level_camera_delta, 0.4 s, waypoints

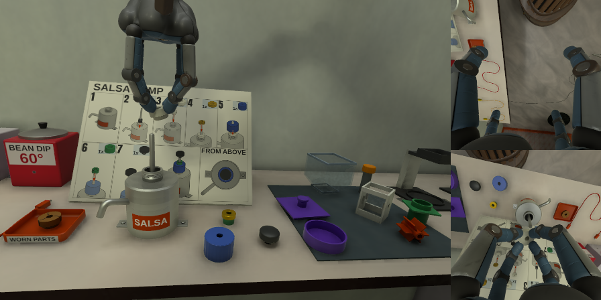R -120 43 438, -5 100 4, -88 -6 48, 25, tips 0 -22 177, 21 1 177, 0 22 177, -23 1 177. L -345 -23 79, -1 100 8, 79 6 -61, 195, tips 0 110 179, 110 0 179, 0 -110 179, -110 0 179. Base. Camera 1062, 2 28 96, 100 -7 0

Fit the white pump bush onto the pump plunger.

R486528496496500495485t501519489i473501482m496472481r528491482 L501500500500500500500 B500500500
